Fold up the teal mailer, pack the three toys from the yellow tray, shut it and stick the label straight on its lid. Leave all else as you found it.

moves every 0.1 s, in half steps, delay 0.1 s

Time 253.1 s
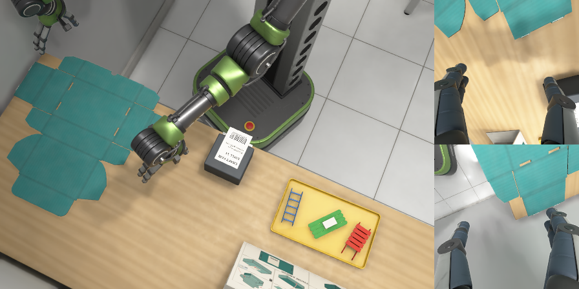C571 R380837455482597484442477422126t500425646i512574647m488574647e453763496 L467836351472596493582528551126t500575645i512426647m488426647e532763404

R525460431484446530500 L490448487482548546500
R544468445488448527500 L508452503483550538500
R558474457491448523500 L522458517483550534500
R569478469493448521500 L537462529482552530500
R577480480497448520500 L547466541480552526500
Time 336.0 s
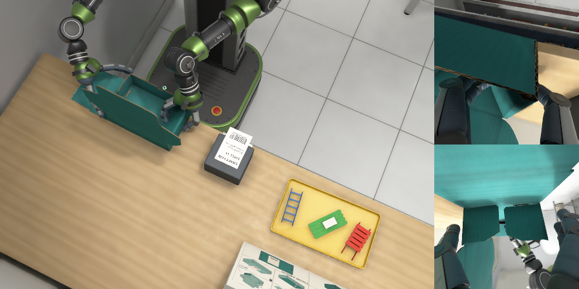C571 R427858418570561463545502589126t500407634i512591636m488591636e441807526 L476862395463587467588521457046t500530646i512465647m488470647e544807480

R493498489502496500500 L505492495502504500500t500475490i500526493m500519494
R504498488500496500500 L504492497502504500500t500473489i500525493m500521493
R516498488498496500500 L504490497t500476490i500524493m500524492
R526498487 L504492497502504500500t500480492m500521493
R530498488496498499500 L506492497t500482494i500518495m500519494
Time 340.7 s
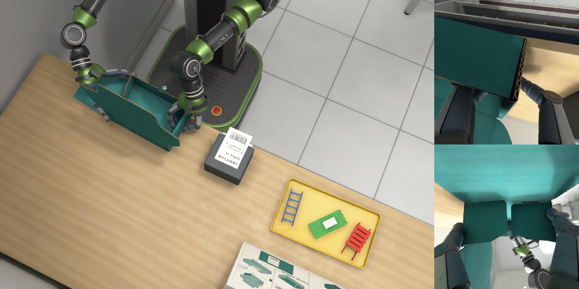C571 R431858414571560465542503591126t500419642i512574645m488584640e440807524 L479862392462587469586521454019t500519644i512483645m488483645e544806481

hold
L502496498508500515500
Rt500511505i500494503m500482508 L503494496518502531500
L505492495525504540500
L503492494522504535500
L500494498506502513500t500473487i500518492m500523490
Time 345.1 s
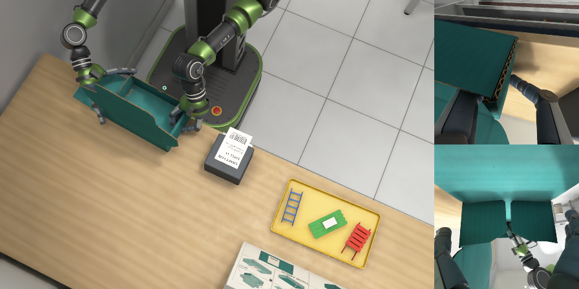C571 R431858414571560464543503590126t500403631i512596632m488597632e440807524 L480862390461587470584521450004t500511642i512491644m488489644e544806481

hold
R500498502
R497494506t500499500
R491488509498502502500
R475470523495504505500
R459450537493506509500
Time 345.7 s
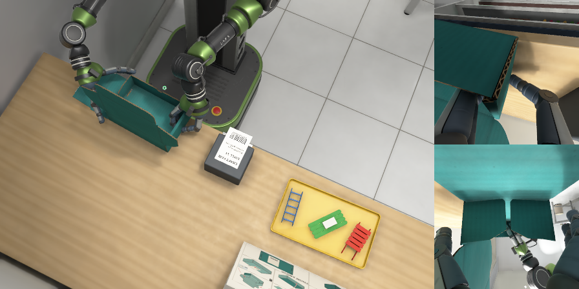C571 R429856415570561463544504590126t500402631i512596632m488595633e440807525 L480862390461587470584521450004t500511642i512491644m488489644e544806481

R453438552494508513500
R458434561495508520500
R467438570497508526500
R476442574498506530500
R487460555501504524500 Lt500476486m500521489
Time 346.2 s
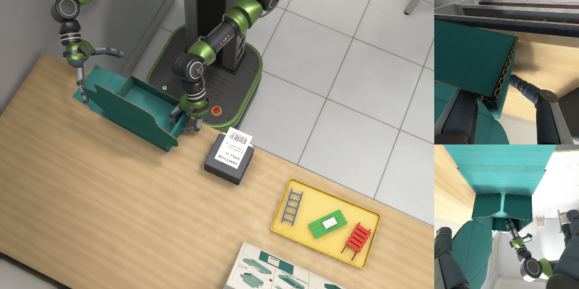C571 R420843428558569457547515587126t500402631i512596632m488595633e449805536 L480862390461587470584521450004t500511642i512491644m488489644e544806481

hold
R499494508
hold
R500498500
R498498502499496506500t500502501i500495503m500495503
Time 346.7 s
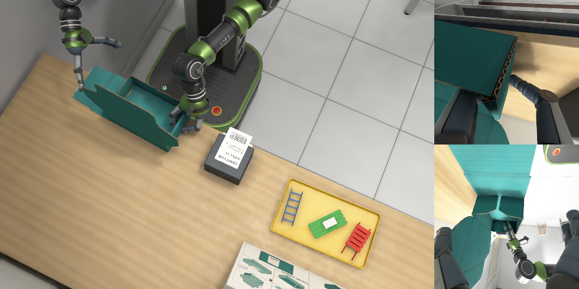C571 R419841432553573457547517587126t500402631i512596632m488595633e451805538 L480862390461587470584521450004t500511642i512491644m488489644e544806481

R488494502501478536500t500510507i500487509m500488509
R473490503502456573500m500488509
R467488502499436599500t500509506i500490507m500488508
R468488500498426605500t500510507i500486508m500485508
R474488501495420602500t500514508i500487506m500485505
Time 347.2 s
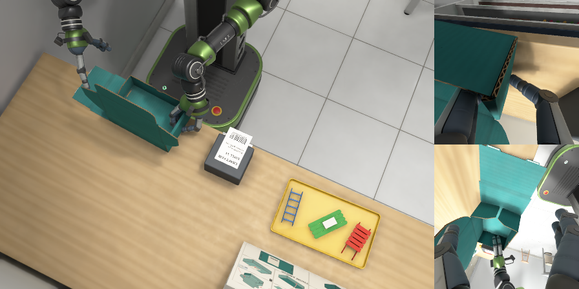C571 R413840432523592470504530595126t500413639i512582642m488580643e449805537 L480862390461587470584521450004t500511642i512491644m488489644e544806481

R480488501493416600500t500514506i500487504m500487503
R484488502491412598500t500515504i500489502m500489501
R488488500491410596500i500487500m500488500
R490488499492408594500t500513500i500488500m500488500
R494488499492406592500t500512500i500488500m500488500
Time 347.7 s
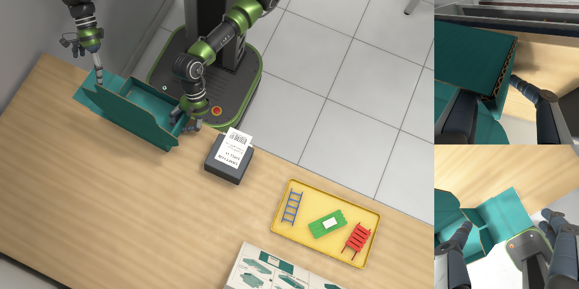C571 R408838432474589462430509570109t500434646i512561647m488559647e448805541 L480862390461587470584521450004t500511642i512491644m488489644e544806481

R496488499492404590500t500511500i500488500m500488500
R498486498490402588500t500512500i500488500m500488500
R501486496491400584500t500512500i500488500m500488500
R505484495489398581500t500511500i500488500m500488500
R509484493488396579500t500512500i500488500m500488500
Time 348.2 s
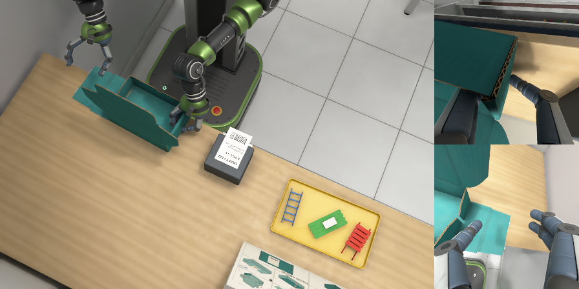C571 R407834430463562431411456508074t500452646i512544647m488542647e451803546 L480862390461587470584521450004t500511642i512491644m488489644e544806481

R513484494488394577500t500512500i500489500m500495500
R515482490486392575500t500511500i500495500m500495500
R520480488484390573500t500505500i500496500m500497500
R522480487483388568500i500499500m500498500
R526478485483388566500t500506499i500494499m500494499
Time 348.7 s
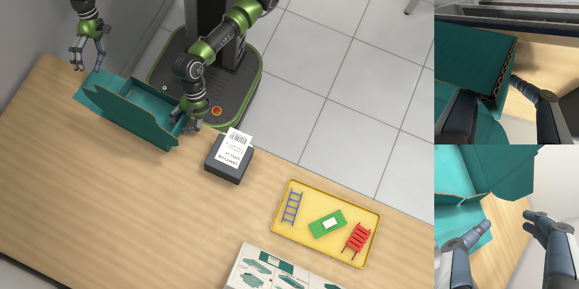C571 R411830427502541409464415461053t500464646i512534647m488534647e452804542 L480862390461587470584521450004t500511642i512491644m488489644e544806481

R531478482484386562500t500503500i500498500m500498500
R537478481484384560500t500509498i500494499m500494499
R543476477483384556500t500498500i500501500m500501500
R552478473483388550500
R568486459485404538500i500503501
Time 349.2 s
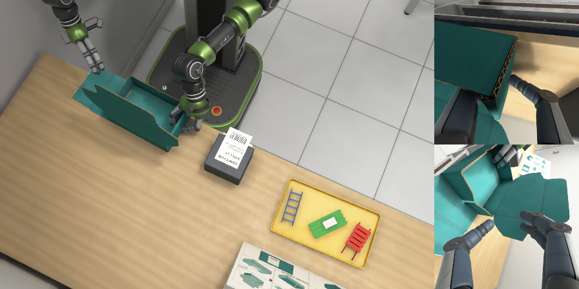C571 R421826423556543430536410473046t500468645i512531646m488531646e442807527 L480862390461587470584521450004t500511642i512491644m488489644e544806481

R586496445488426529500
R604508429490452515500
R614516418491470507500
R616520412492480501500
R614520412494484499500
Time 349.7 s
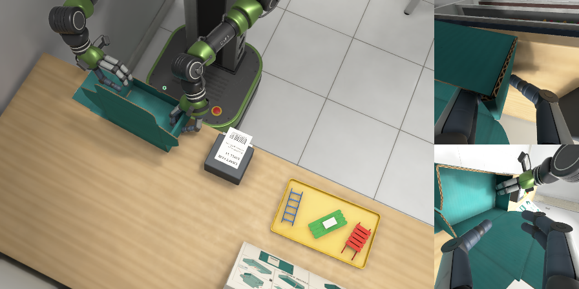C571 R442828408574547452553415498050t500466645i512533647m488532646e436806514 L480862390461587470584521450004t500511642i512491644m488489644e544806481

R608520415494488497500
R602518419494490497500
R595518424496492497500
R588516427499492496500
R584516430499494496500
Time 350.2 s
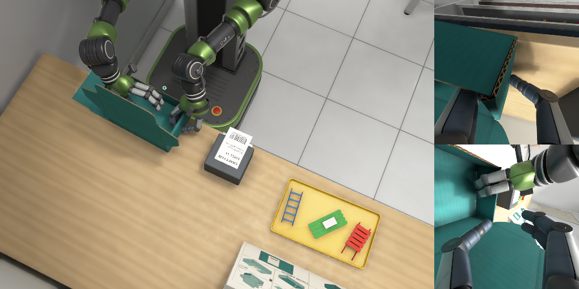C571 R465832390579545458551414505050t500466645i512533647m488532646e437804500 L480862390461587470584521450004t500511642i512491644m488489644e544806481

R580516432499494496500
R568522444498496498500
R550528458498496498500
R527534477
R511534491
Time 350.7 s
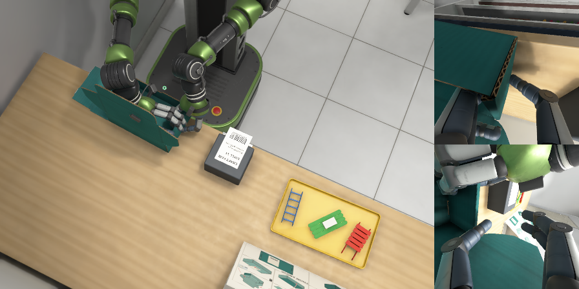C571 R478838378582542461549413508050t500466645i512533647m488532646e440800488 L480862390461587470584521450004t500511642i512491644m488489644e544806481

R502530500
R499528504
R499528506
R501532506
R503528506t500489503
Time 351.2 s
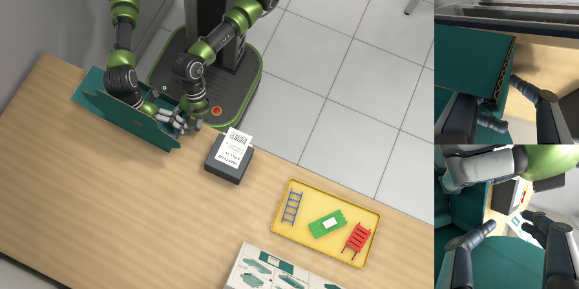C571 R478842378581542460549414509039t500477643i512533647m488532646e440800488 L480862391461587471584521450003t500511642i512491644m488490644e544806481

Rt500485503
Rt500479504
Rt500476504
Rt500473504
Rt500470504
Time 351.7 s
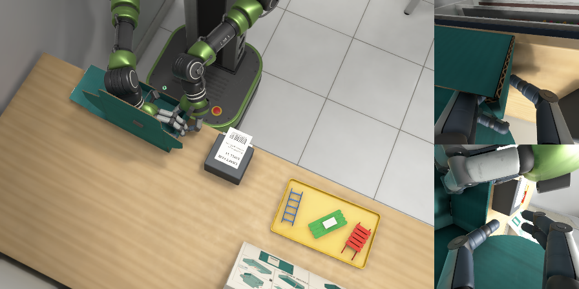C571 R478842378581543460550414509037t500479643i512533647m488532646e440800488 L480862391461587471584521450003t500511642i512491644m488490644e544806481

Rt500468503
Rt500466502
Rt500465501 Lt500477488m500518492
R501526506t500464500 Lt500483492i500509497m500514494
R501530506t500463500 Lt500487495i500505498m500510496
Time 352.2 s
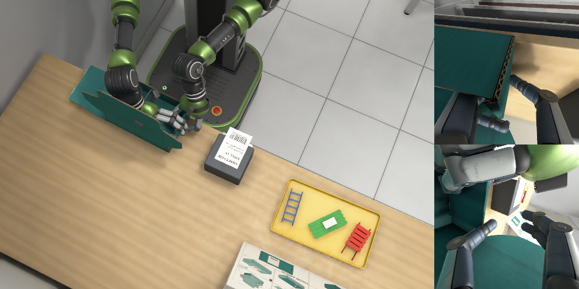C571 R478841378581543459550414509041t500474645i512533647m488532646e440800488 L480862391461587470584521450004t500511643i512490645m488490644e543806481

R501532506t500462499 Lt500490496i500503499m500508497
R501534506t500461499 Lt500492497i500502500
R501536506 Lt500493497i500501500m500507497
R499538504t500461499 Lt500494498m500507497
R499538504t500460499 Lt500493498
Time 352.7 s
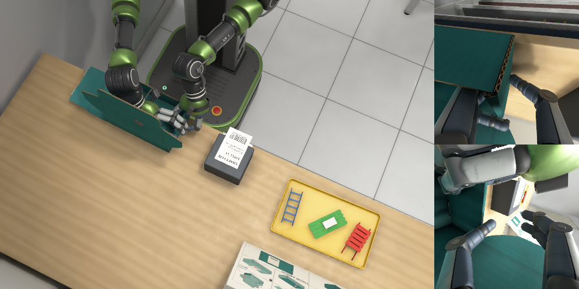C571 R478841378581543459550414509042t500474645i512533647m488532646e440800488 L480862391461587470584521450006t500512644i512489646m488489645e543806481

Lt500494498
hold
Lm500507498
hold
Lt500494498i500501500m500506498
Lt500495499
Lt500496499i500501500m500505498
Li500501500
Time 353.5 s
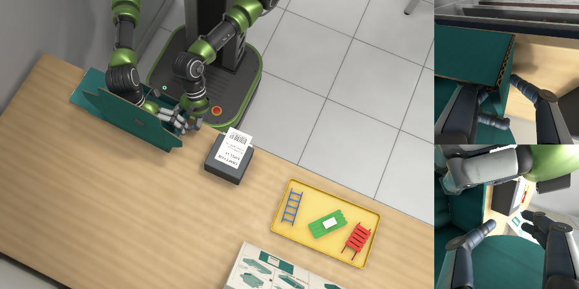C571 R478841378580543459551414509042t500474645i512533647m488532646e440800488 L480861391461587470584521450007t500512645i512488646m488489646e544806481

R500538502 Li500500499m500504498
hold
Li500500499
Li500501500m500505498
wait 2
L499502496500500498500t500494498i500502500m500506498
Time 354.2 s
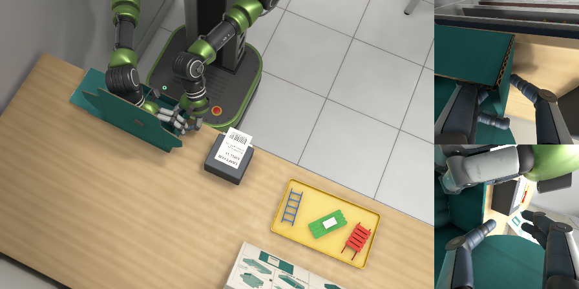C571 R478841378580543459551414509042t500474645i512533647m488532646e440800488 L480861391461587470584521450007t500513645i512488646m488489646e544806481

L499502496499500494500t500489495i500507498m500511496
L499502496497500492500t500483492i500511496m500515493
L499502496495500491500
L499502496495498491500t500483492m500514493
L499502496495498491500i500510496
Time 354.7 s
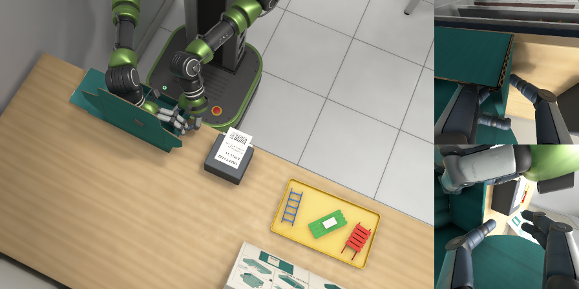C571 R478841378580543459551414509042t500474645i512533647m488532646e440800488 L480861391465588468585515449004t500511644i512490646m488490645e543807480

L499502496497500490500
L499502496497500492500
hold
hold
L501502496500500498500
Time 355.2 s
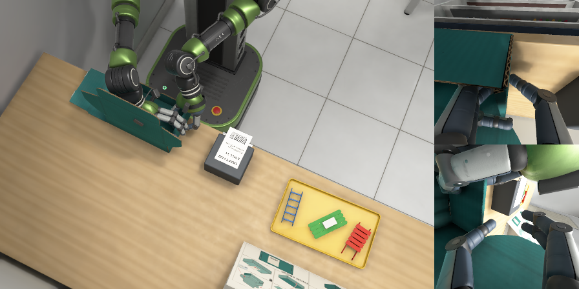C571 R478841378580543459551414509042t500474645i512533647m488532646e440800488 L480861391470589465586509449004t500511644i512490646m488490645e542807479

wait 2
L501504496t500485493i500509497m500513495
R501540504 Lt500487494i500508497m500511495
Lt500488495i500506498m500510496
L501506496t500489495m500509496
R501542504 Lt500490496i500505498
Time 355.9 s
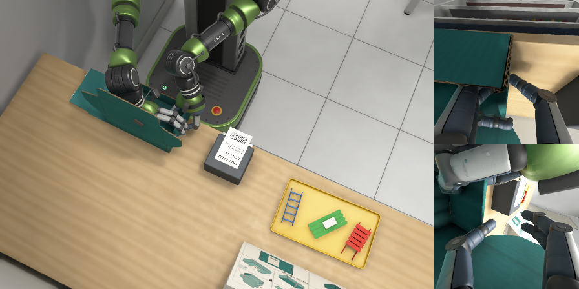C571 R478841378580543459551414509042t500474645i512533647m488532646e440800488 L480861391470589465586509449004t500511644i512489646m488490645e542807479

Lm500508497
R503542504 L501508496
Lt500491496
Li500505498
hold
hold
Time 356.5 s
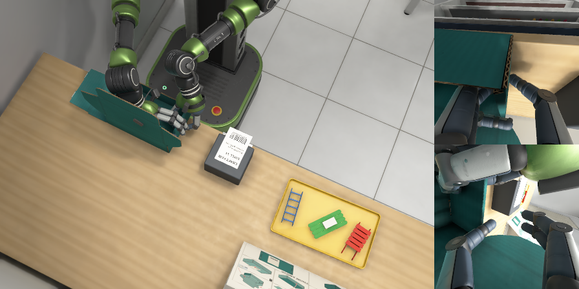C571 R478841378580544459551415509042t500474645i512533647m488532646e440800488 L480861391470589465586509449005t500511644i512489646m488490645e542807479

R503544506 L501508496503500504500t500492497i500504499m500507498
R503546506 L501508496505500507500
L503508496505500509500i500503499
R503548508 L501508496505500509500t500493497
R503550508 L501508496502500500500m500507497
L499508496499500492500
